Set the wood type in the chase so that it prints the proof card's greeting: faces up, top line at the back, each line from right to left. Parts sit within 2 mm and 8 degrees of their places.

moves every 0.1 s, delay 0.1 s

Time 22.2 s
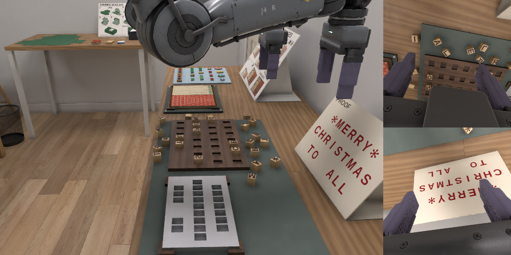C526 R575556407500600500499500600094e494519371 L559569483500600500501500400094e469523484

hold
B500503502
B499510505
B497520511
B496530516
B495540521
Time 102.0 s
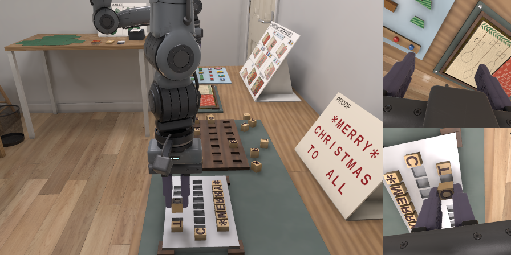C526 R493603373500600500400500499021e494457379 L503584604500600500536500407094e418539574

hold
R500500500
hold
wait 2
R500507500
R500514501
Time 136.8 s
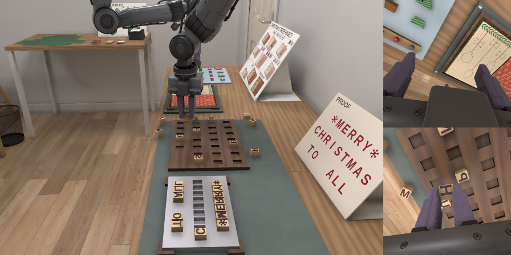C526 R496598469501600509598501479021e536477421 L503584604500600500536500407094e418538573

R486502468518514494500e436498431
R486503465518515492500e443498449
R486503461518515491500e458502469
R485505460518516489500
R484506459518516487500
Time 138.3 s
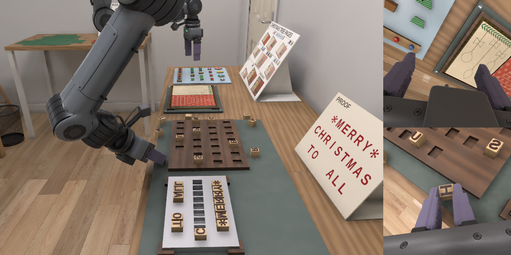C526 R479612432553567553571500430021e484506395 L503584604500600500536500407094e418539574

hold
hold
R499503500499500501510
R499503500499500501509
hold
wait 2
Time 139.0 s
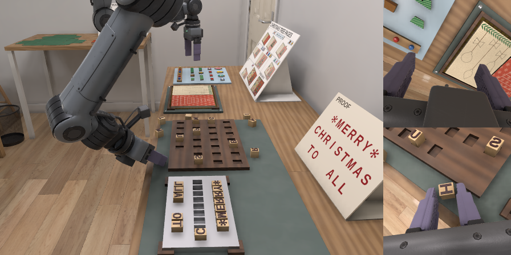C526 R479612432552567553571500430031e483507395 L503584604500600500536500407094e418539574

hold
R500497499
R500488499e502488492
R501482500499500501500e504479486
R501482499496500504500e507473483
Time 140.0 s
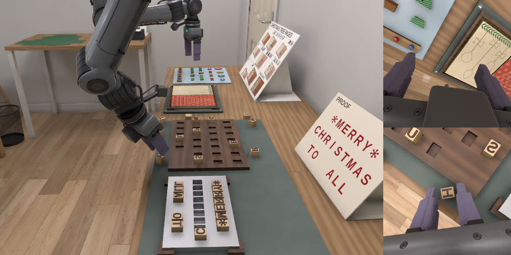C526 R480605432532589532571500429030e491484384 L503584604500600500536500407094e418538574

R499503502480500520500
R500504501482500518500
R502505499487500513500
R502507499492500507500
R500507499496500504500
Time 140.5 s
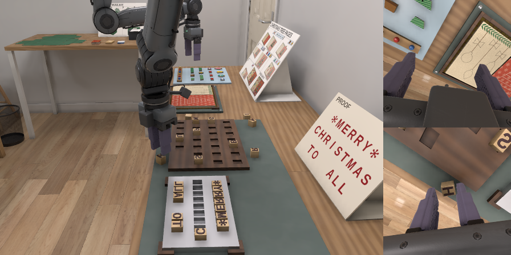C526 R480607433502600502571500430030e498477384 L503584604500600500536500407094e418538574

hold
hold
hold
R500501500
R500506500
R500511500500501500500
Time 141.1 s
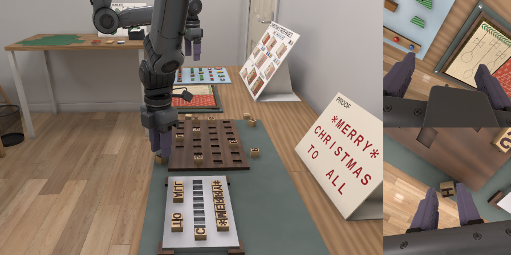C526 R480608433500600500571500430030e499478385 L503584604500600500536500407094e418538574

R500511501
R501507500500501500483
R500503500
hold
hold
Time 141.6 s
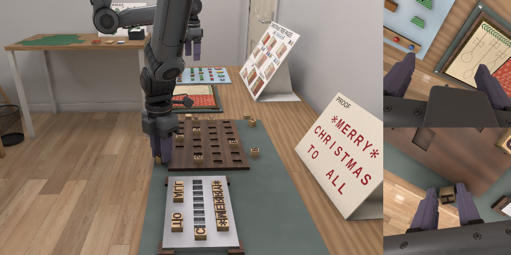C526 R480612433500600500570500429030e500482387 L503584604500600500536500407094e418538574

hold
hold
R500499500
R500489500
R501479499
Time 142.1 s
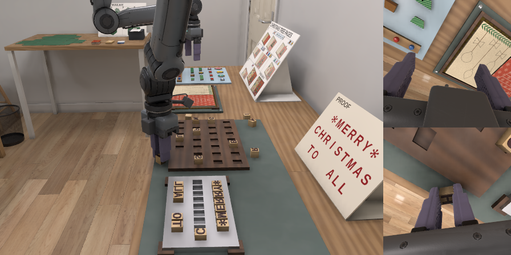C526 R480612433500600500570500429021e500482387 L503584604500600500536500407094e418538574

R502477496500499500500
R503479491500497500500
R508482479500492500500
R514486465500488500500
R518490452500484500500
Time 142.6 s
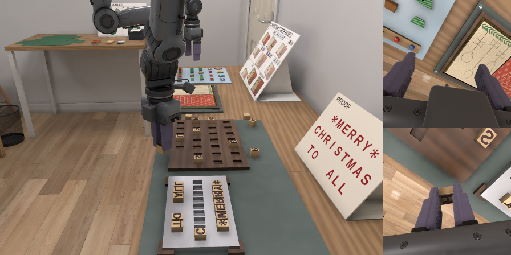C526 R483600426500600500576500435021e497470382 L503584604500600500536500407094e418538574

R520492445500481500500
R520495443500480500500
R521498443500480500500
R521500443500480500500
R521501443500480500500
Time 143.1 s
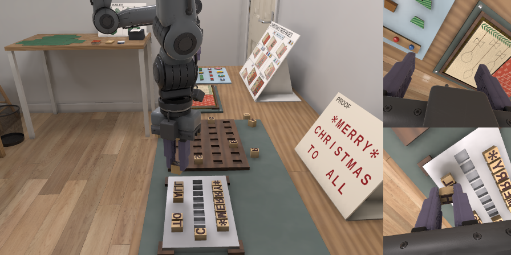C526 R494597396500600500594500466021e492454378 L503584604500600500536500407094e418538574

R520504445500481500500
R519507450499483500500
R515510461499486499500
R510511473500490499500
R505511485500495500500
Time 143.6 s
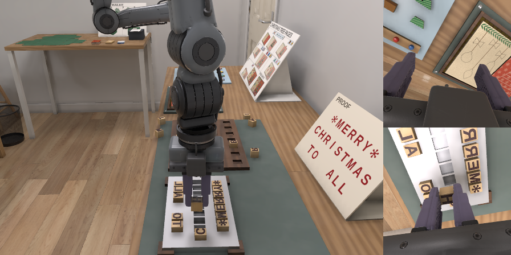C526 R503601370500600500600500498021e493456378 L503584604500600500536500407094e418538574

R502510494
R501506498499499500500
hold
hold
hold
hold
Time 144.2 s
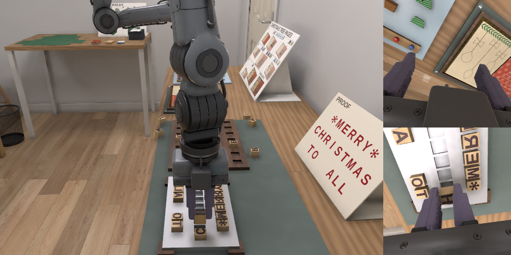C526 R504604367500600500600500501021e494460379 L503584604500600500536500407094e418538574

R500507500
R500513500
R499513500
R499510500
R500508500
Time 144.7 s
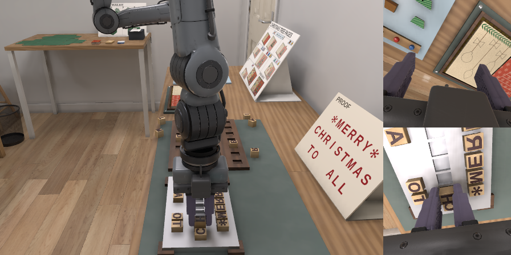C526 R504609367500600500600500501021e495464380 L503584604500600500536500407094e418538574

R500507500
hold
R500501500
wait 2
R500500500500501500510
R500500500500501500509
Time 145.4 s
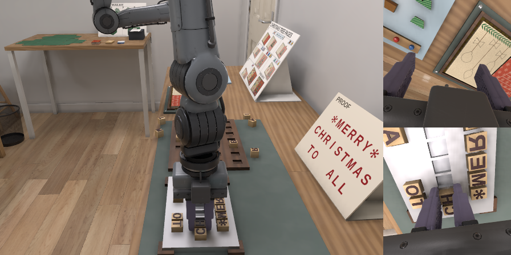C526 R504611367500600500600500501021e495467380 L503584604500600500536500407094e418538574

hold
hold
hold
hold
R500495501
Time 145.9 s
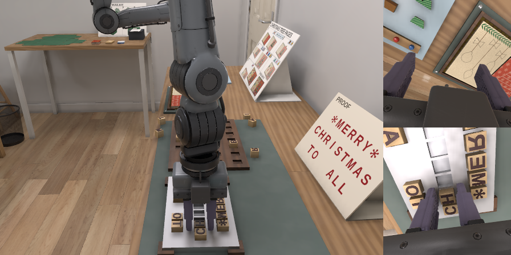C526 R504611367500600500600500500030e495467380 L503584604500600500536500407094e418538574

R501486501
R504481507
R510482517
R517485532501501500500
R524488544501502500500
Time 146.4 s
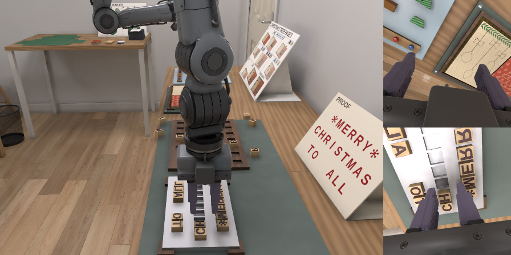C526 R507603372500600500600500500030e494460379 L503584604500600500536500407094e418538574

R528491552500502500500
R530493555500502500500
R530496556500502501500
R530499556500502501500
R530500556500503500500
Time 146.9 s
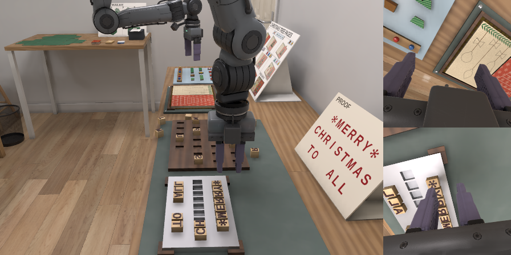C526 R523599401500600500600500496030e497460380 L503584604500600500536500407094e418538574

R530502556500503500500e522524515
R530505555500502500500
R531506554500502500500
R524510547500502500500
R520512537
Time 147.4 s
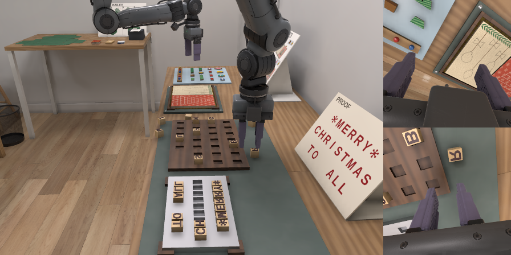C526 R540602431500600500600500491030e509474389 L503584604500600500536500407094e418539574

R513513525500501500500
R506514512
R502511503
hold
hold
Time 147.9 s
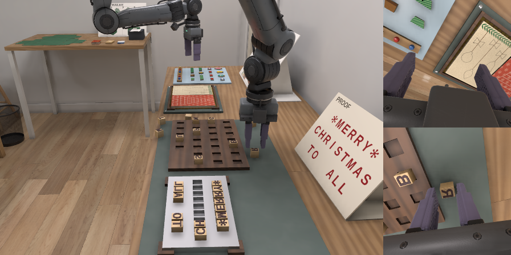C526 R545608440500600500600500490030e515484398 L503584604500600500536500407094e418539574

R499500500
hold
R500503500
R500509500
R500511500
R500509500
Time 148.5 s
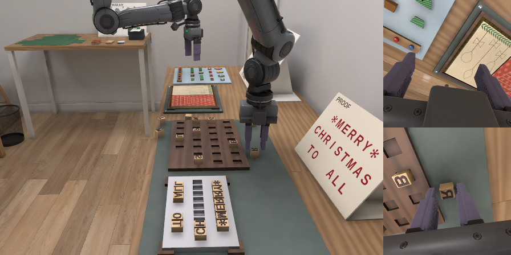C526 R544610440500600500600500490030e515485398 L503584604500600500536500407094e418539574

R501505500500500500482
hold
hold
hold
R500500500
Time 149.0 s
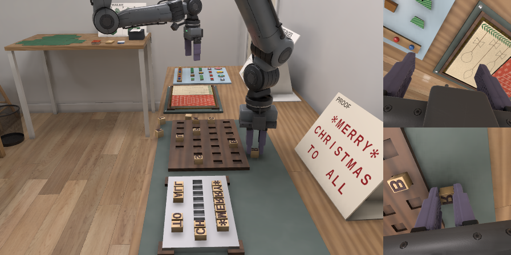C526 R544612440500600500600500490021e516486400 L503584604500600500536500407094e418539574

hold
R500494500
R500482500
R499475497
R496476492
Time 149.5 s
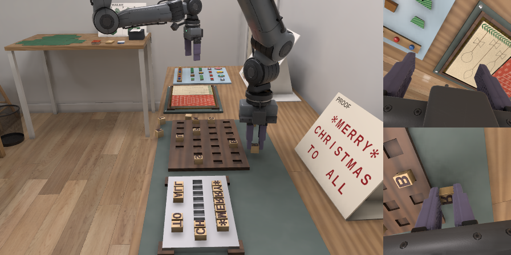C526 R544607440500600500600500490021e515484398 L503584604500600500536500407094e418539574

R489481481500499500500
R481485467
R473489455500498500500
R469492448500497500500
R467495445
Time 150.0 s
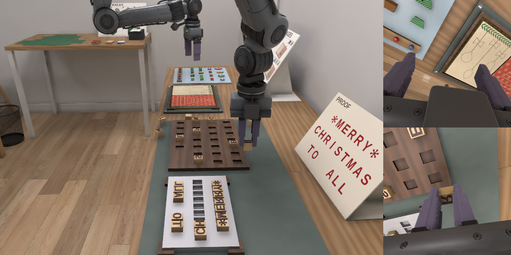C526 R535598424500600500600499493021e507472387 L503584604500600500536500407094e418539573

R467497444500498500500
R467499443500497501500
R467501444500497500500
R468503444500498500500
R468505446500498500500
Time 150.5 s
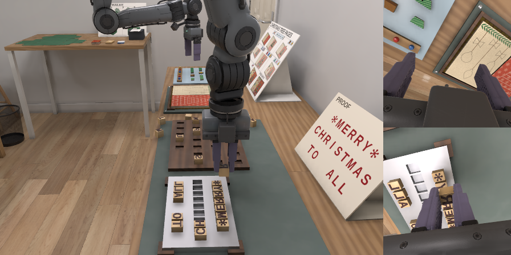C526 R516598393500600500600500498021e495458379 L503584604500600500536500407094e418539574

R473508453500498500500
R479510464500498500500
R486511477
R493511488
R497509496
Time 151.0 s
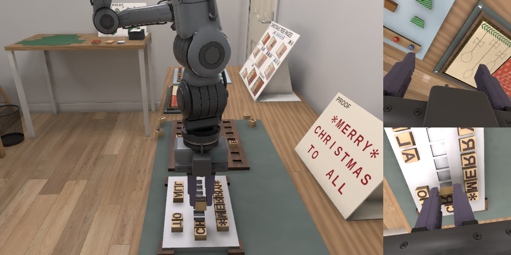C526 R504603373500600500600500501021e493457379 L503584604500600500536500407094e418539574

R499504499
hold
hold
hold
R500507500
R500513500
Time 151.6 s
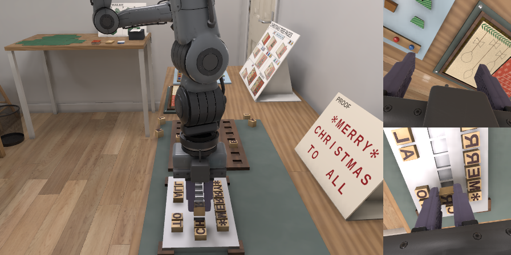C526 R504604372500600500600500500021e494459379 L503584604500600500536500407094e418539574

R500513501
R500510500
R500508499
R500507500
hold
